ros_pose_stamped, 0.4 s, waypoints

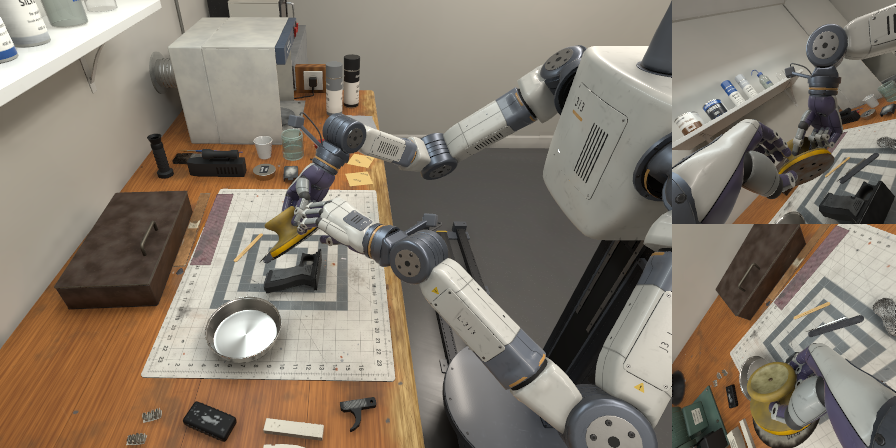R 671 7 181, 23 89 -39, 54 -45 -71, 23, tips 15 20 124, 15 71 125, 6 45 63, -10 43 56, -22 42 51. L 605 66 213, 57 -42 -71, -55 45 -70, 22, tips 15 -28 124, 21 -65 126, 4 -65 125, -12 -66 122, -28 -67 110. Base. Camera 570 662 709, 1 -78 -63, -100 -1 0
right_pose: {position: {x: 0.6708, y: 0.0066, z: 0.1809}, orientation: {x: -0.813, y: -0.182, z: -0.251, w: 0.493}}
right_gripper: {position: 0.0233}
right_thumb: {thumb_x: 0.0147, thumb_y: 0.0199, thumb_z: 0.1236}
right_index: {index_x: 0.0147, index_y: 0.0715, index_z: 0.1250}
right_middle: {middle_x: 0.0062, middle_y: 0.0449, middle_z: 0.0629}
right_ring: {ring_x: -0.0099, ring_y: 0.0434, ring_z: 0.0557}
right_little: {little_x: -0.0218, little_y: 0.0420, little_z: 0.0507}
left_pose: {position: {x: 0.6048, y: 0.0662, z: 0.2131}, orientation: {x: -0.404, y: 0.832, z: -0.337, w: 0.177}}
left_gripper: {position: 0.0216}
left_thumb: {thumb_x: 0.0152, thumb_y: -0.0285, thumb_z: 0.1245}
left_index: {index_x: 0.0210, index_y: -0.0647, index_z: 0.1259}
left_middle: {middle_x: 0.0041, middle_y: -0.0654, middle_z: 0.1251}
left_ring: {ring_x: -0.0125, ring_y: -0.0656, ring_z: 0.1218}
left_little: {little_x: -0.0282, little_y: -0.0671, little_z: 0.1097}
base: {forward: 0.0000, left: 0.0000, turn_left: 0.000}

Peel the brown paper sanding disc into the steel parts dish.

right_pose: {position: {x: 0.6707, y: 0.0065, z: 0.1814}, orientation: {x: -0.813, y: -0.182, z: -0.251, w: 0.494}}
right_gripper: {position: 0.0085}
right_thumb: {thumb_x: 0.0161, thumb_y: 0.0352, thumb_z: 0.1207}
right_index: {index_x: 0.0170, index_y: 0.0551, index_z: 0.1210}
right_middle: {middle_x: 0.0063, middle_y: 0.0449, middle_z: 0.0628}
right_ring: {ring_x: -0.0100, ring_y: 0.0437, ring_z: 0.0555}
right_little: {little_x: -0.0215, little_y: 0.0421, little_z: 0.0507}
left_pose: {position: {x: 0.6124, y: 0.0555, z: 0.1995}, orientation: {x: -0.411, y: 0.830, z: -0.331, w: 0.182}}
left_gripper: {position: 0.0069}
left_thumb: {thumb_x: 0.0153, thumb_y: -0.0354, thumb_z: 0.1244}
left_index: {index_x: 0.0210, index_y: -0.0541, index_z: 0.1252}
left_middle: {middle_x: 0.0041, middle_y: -0.0584, middle_z: 0.1251}
left_ring: {ring_x: -0.0125, ring_y: -0.0576, ring_z: 0.1218}
left_little: {little_x: -0.0277, little_y: -0.0569, little_z: 0.1096}
